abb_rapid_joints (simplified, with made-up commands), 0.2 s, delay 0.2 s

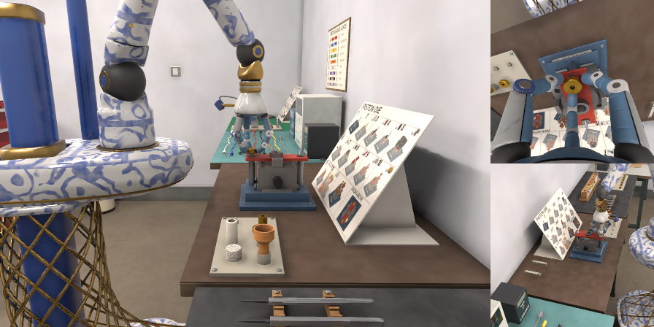R joints 53 21 52 132 -28 38 -11, 385 -40 150, 0 -1 -100, 86 51 0, 33, tips 0 -24 146, 21 12 147, -21 13 147. Torso joints 571. Base. Camera 156 -967 337, 22 95 -24, 97 -23 -1
MoveAbsJ [53.0,21.2,51.7,132.0,-28.2,37.9,-10.9], v10, fine, tool0;
g_MoveTo 33.1;
Set_thumb [0.0,-24.2,146.3];
Set_index [21.3,12.4,147.1];
Set_middle [-21.3,12.6,146.6];
Set_torso [571.1];
Set_base [0.0,0.0,0.0];

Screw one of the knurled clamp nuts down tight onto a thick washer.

MoveAbsJ [63.2,28.4,64.7,131.8,-39.5,42.6,-55.7], v300, fine, tool0;
Set_index [20.6,12.0,146.9];
Set_middle [-21.4,12.7,146.5];
Set_base [-0.2,0.1,0.0];
